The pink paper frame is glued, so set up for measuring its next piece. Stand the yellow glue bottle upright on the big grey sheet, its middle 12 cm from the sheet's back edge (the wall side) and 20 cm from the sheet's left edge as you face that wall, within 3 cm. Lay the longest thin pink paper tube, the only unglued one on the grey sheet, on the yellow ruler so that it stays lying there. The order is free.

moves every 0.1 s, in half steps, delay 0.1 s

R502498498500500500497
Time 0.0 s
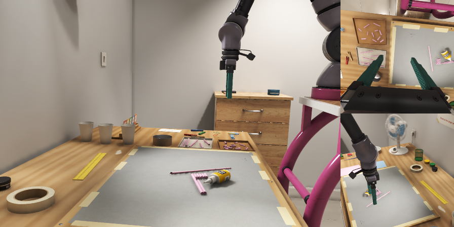C508 R554524558500600500489500401080e598376540

R498502484502498498500
R492510463504494496493
R487520439507488493500
R483528421511482491495
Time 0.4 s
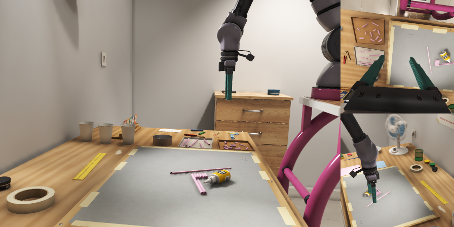C508 R552526553502600502492502400073e596377538

R480534410513478487500
R480538406514476484496
R482538405514474482500
R481538403514474480496
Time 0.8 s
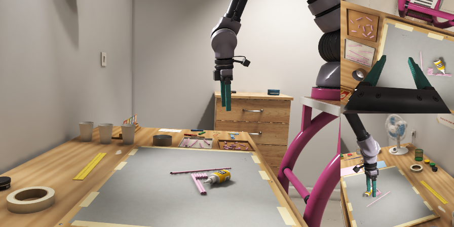C508 R547535532513598514512512401064e581385517

R480540406512474479500
R480540408512474479496
R480540410512474477500
R482542409511474475500
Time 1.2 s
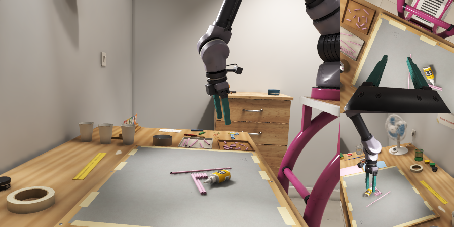C508 R542544512525593526533517407056e570397500

R482542411509474475500
R482542413507474475500
R483542415507474473500
R483542417507476473497
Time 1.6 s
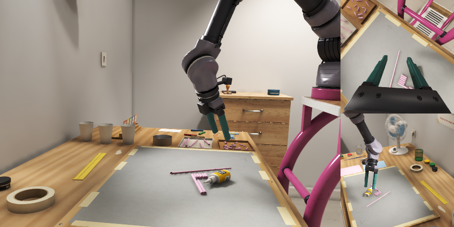C508 R538552496535586536551515415056e563410489

R483542421507478473500
R484542427505480473497
R487540435503482475500
R490536447502486480500
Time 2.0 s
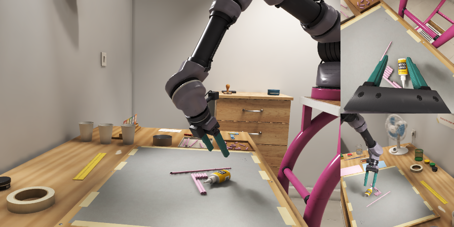C508 R534562478546575547567505426053e555436475

R494530460502490486500
R495522472501494492500
R498514484500496496500
hold
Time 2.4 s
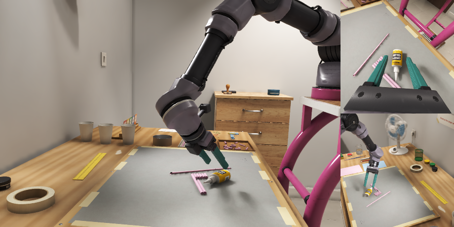C508 R532568472550571551571500430053e553447471

hold
R500498500
hold
R504502502
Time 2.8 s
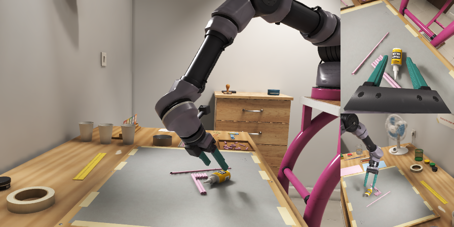C508 R532568471549571550572500430053e553447471

R511514509
R516528514
R516534518
R514534515
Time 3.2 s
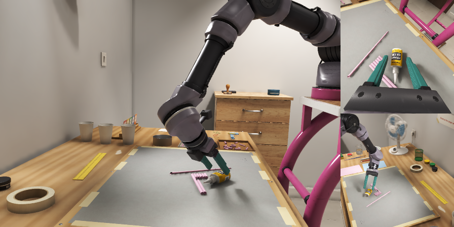C508 R535573474550571550572500430053e552450471

R509528511
R507520505
R502510502
R502502500
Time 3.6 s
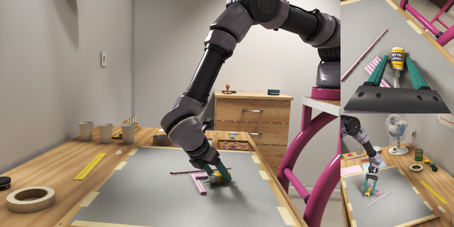C508 R536578475549571551572500430053e551453471

hold
R502496500500500500478
hold
hold
hold
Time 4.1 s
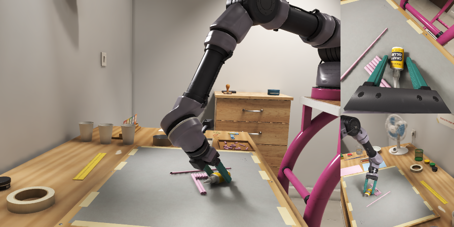C508 R536578475550571551572500430050e551453471

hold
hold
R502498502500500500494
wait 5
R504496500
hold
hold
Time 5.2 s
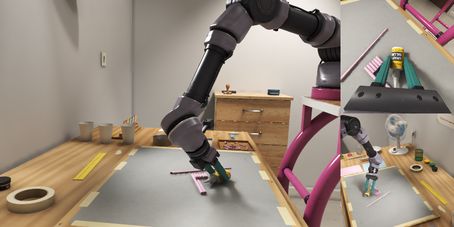C508 R536578475550571551572500430035e551453471

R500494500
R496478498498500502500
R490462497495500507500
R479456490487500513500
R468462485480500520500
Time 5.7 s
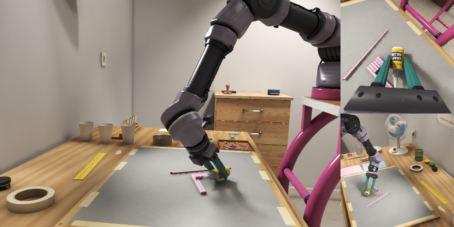C508 R535574475548573549572500430035e552448472

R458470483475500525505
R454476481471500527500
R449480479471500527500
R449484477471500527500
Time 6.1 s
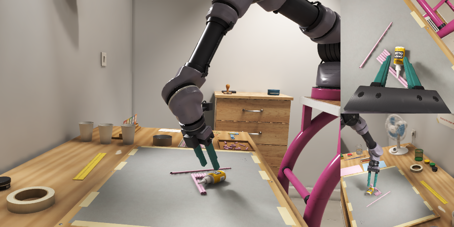C508 R526568471534587536572500430035e553434478

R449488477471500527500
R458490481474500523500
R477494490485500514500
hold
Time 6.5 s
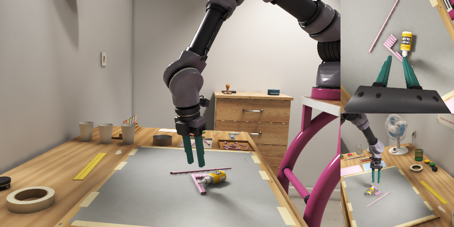C508 R515566467516597516571500430030e554425487

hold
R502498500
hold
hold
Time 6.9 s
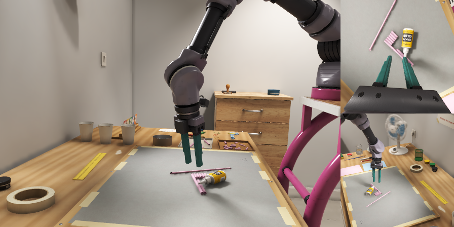C508 R515566466515598515571500430030e554425487

hold
hold
R502496502500500500507
R510494501505500493500
R518492500513500489515
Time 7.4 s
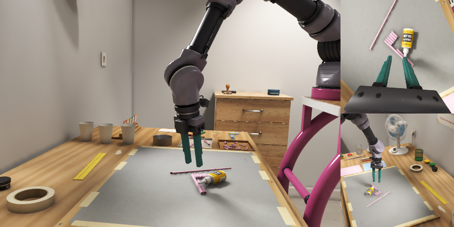C508 R515565467515598516571500430030e554425487

R522490500520500482500
R524484501524502477507
R526484501525502475500
R526484503525502475500
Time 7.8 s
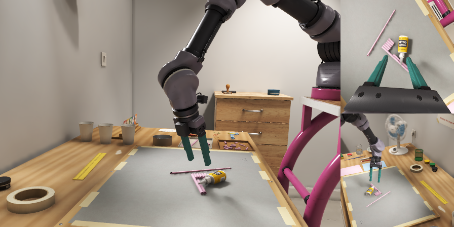C508 R520563467531590531571500430053e554432480

R526490501525500475500
R522496502524500477500
R518504502520500482500
R516512502516502484500
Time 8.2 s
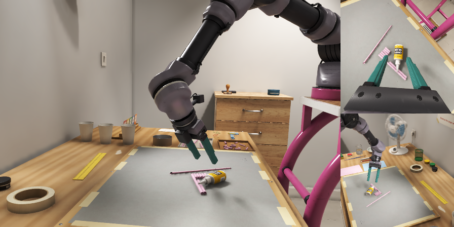C508 R524562467544578544571500429053e553440474

R512518501513500489500
R508522501509500493500
R506512501
R504504502
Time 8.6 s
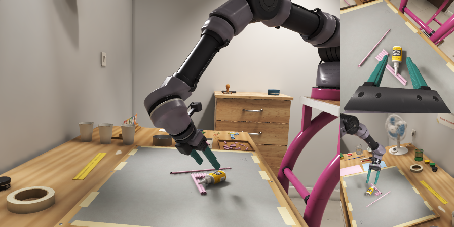C508 R526567467550571550570500429053e552452470

hold
hold
R509512507
R516528514
R518536516
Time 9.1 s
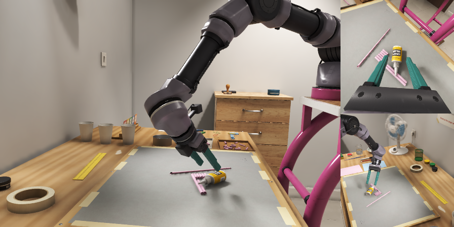C508 R527569468550571550570500429053e552453470

R515534512
R511528509
R507520505
R502510502
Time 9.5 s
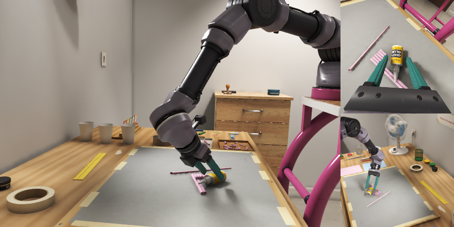C508 R530576470550571550570500429053e551456470

hold
hold
R502498502500500500478
hold
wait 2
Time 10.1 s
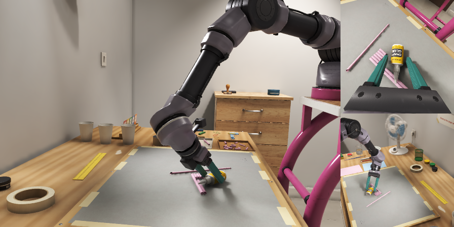C508 R530577470550571550570500429053e551457470

hold
hold
hold
R502496500500500500494
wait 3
R498478498498500502500
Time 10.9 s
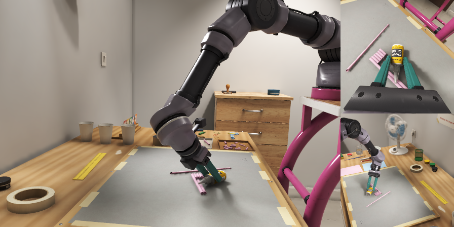C508 R530577470550571550570500429035e551457470

R492460497494500505500
R479454492485500514500
R471462491480500520500
R464466488475500525500
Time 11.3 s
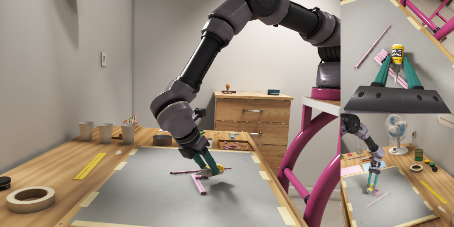C508 R527570469545577545570500429035e552449472

R460474484473500527500
R456478483471500527500
R456482483471500527500
R456486483471500529500
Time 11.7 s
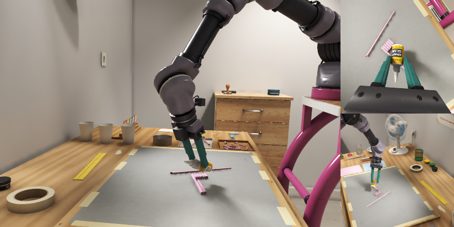C508 R516565466526593526571500429035e553431482

R456488483471500529500
R456490483471500527500
R454490483471500527500
R454492483471500529500
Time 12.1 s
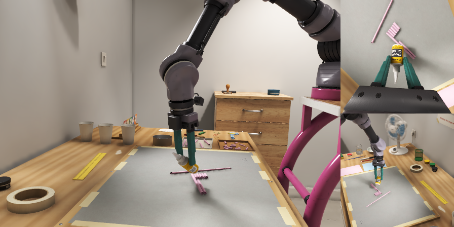C508 R508563463509599508571500429035e554425488

R456494483471500529500
R456494483471500527500
R456496483471500527500
R456496483471500529500
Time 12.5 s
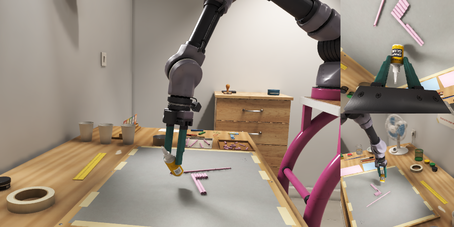C508 R496563459485598485570500429035e552421500

R458498483471500529500
R456500483471500527500
R458502484471500527500
R462504484473500527500
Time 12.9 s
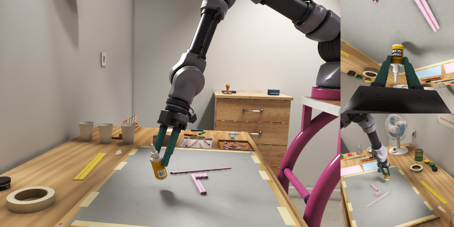C508 R488563456469589468570500429035e549423507

R466506486475500527500
R471506489476500523500
R479508490480500518500
R485510494487500513500
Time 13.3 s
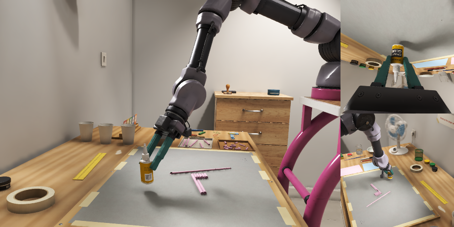C508 R480565453453574453570499429035e543433519

R491512495493500509500
R498508498496500504500
hold
hold
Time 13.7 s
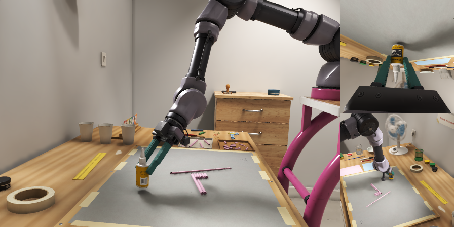C508 R479567452450571450570500429035e542437520

hold
hold
hold
R502496498
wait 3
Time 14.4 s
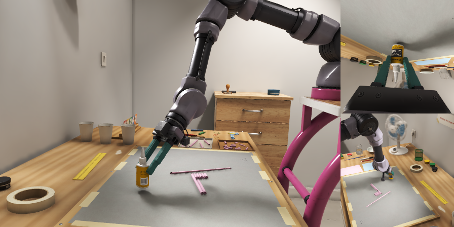C508 R479567452450571450570500429035e542437520

R500506500
R500512500
R502514500
R502510500
R502506500
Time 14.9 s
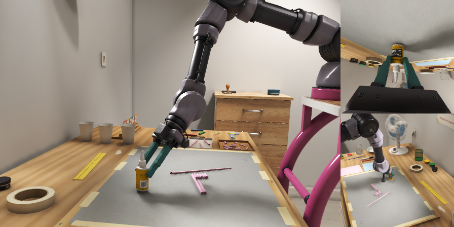C508 R479570452450571450570500429035e541440520

hold
hold
R502500500500500500523
hold
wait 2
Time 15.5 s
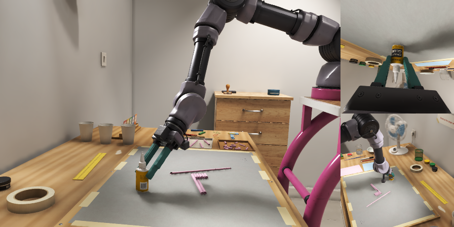C508 R479570452450570450570500429035e541440520

hold
hold
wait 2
R515480512
R529462527
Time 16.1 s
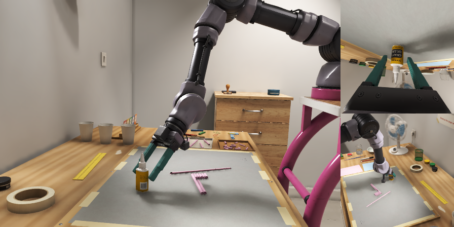C508 R479570452450571450570500429058e541440520

R536454538503502494500
R539458542507506487500
R539470548510510479500
R538484552515514470493
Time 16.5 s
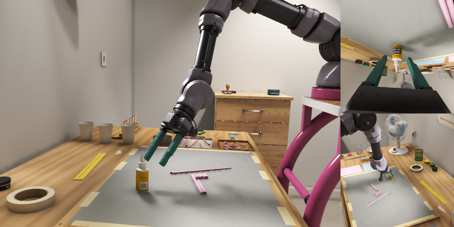C508 R488561462454577455567497426058e546426524

R536496552517516468500
R536500548519516468483
R532506549519516468500
R529508547519516470487
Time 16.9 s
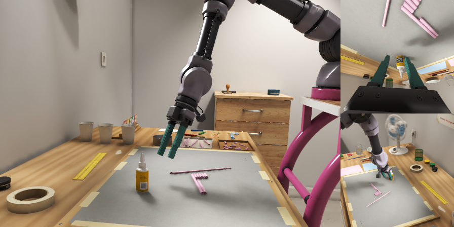C508 R494561472467589468558492419041e550420522

R529512547521518472500
R529514545521518472493
R527516541521518474500
R525518542521518476500
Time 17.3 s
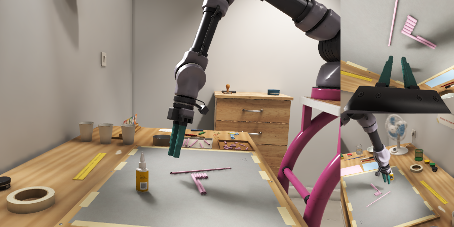C508 R501565483486598486543493410023e552418513

R524518534520514480500
R519518528516512484500
R514518521511510489500
R510516515507506493500
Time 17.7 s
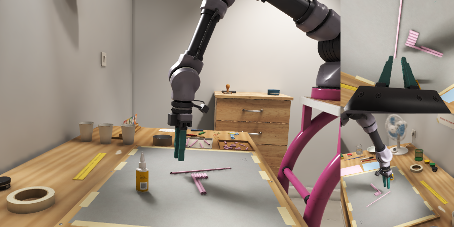C508 R505570489498600498534499406023e551421506

R507508507504502496500
hold
hold
R502498500
R502500500
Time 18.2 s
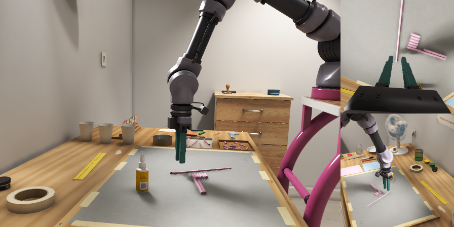C508 R505571490500600500533499406023e550422505

R500514500
R500528500
R500536500
R502534498
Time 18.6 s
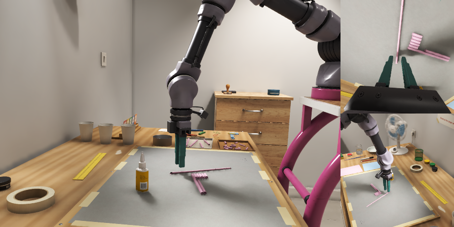C508 R505575490500600500533499406023e549425505

R502526498
R502518500
hold
hold
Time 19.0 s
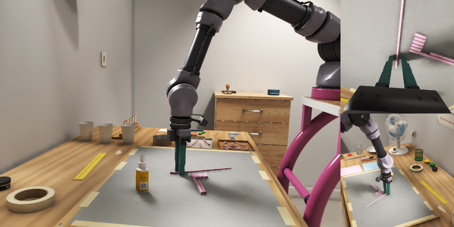C508 R505581489500600500533499406023e547430504

hold
R502498500502500500476
hold
hold
hold
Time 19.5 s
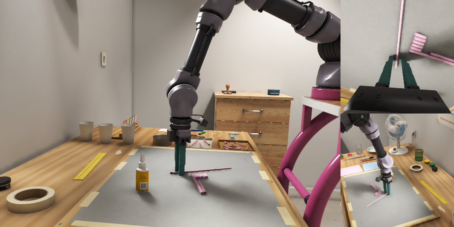C508 R505581489500600500533500406023e547430503

hold
hold
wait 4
R496476500
R488454501
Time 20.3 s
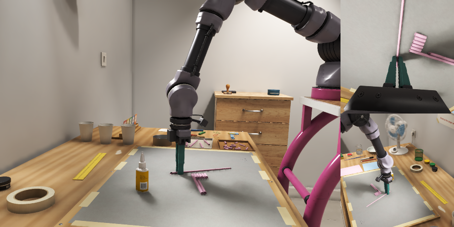C508 R505581490500600500533500406005e547430503

R468440503498492504500
R448438506499482506500
R433444509501472510500
R424460508501466512500
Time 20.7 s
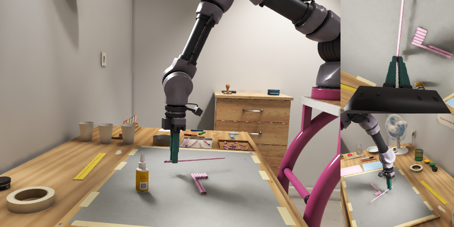C508 R498570490498600500539501408005e549424507

R423472511502464514500
R422478509502464514500
R422484509504464514500
R422490509504462514500
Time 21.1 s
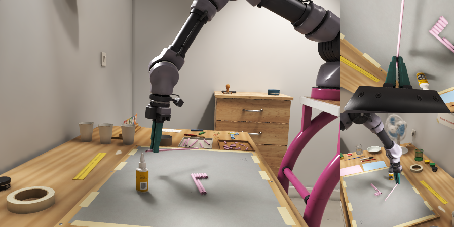C508 R482564493489599499561506421005e548425512

R424494508506464515500
R425496510506464515500
R424498508506464515500
R423502511508464515500
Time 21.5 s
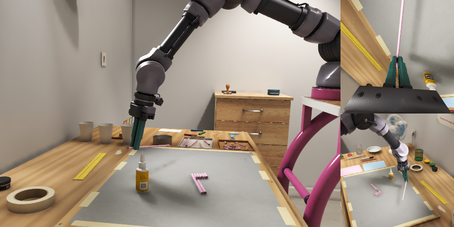C508 R465562495480598499579516441005e544432516

R422506507510464515500
R424510508510466515500
R425514510510466515500
R424516508510466515500
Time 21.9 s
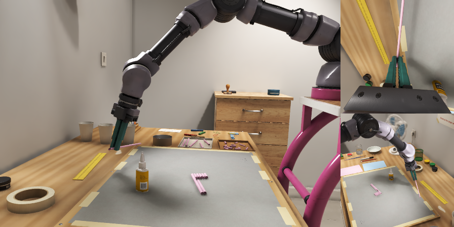C508 R449564497470596499589527464005e540442519

R426522508512466515500
R430528508511470513500
R440534507509478511500
R452538505505486508500
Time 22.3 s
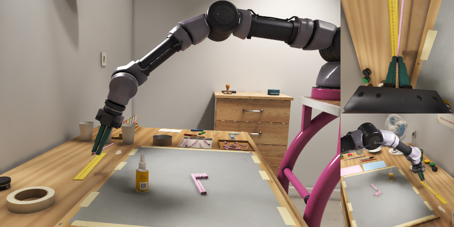C508 R431571500462592498592538492005e536464520

R470536503
R486532502500498502500
R496516498
R500504500
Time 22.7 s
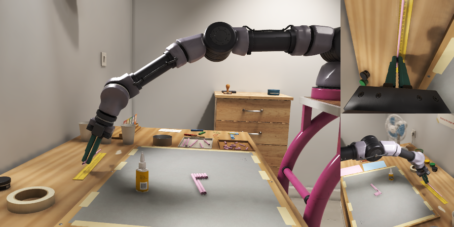C508 R425578500459591498591540497005e536476519

hold
hold
R502506498
R502516498
